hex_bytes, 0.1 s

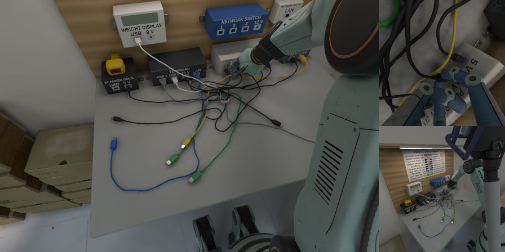R 201 487 598, -15 83 54, -19 -56 81, 18, tips 0 29 103, 11 0 144, -12 0 144. Base. Head -15 56. Camera 1371, 0 83 56, 100 0 0

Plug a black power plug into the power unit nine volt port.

80480E807800800800E54800800800800800800800800800800800800800800
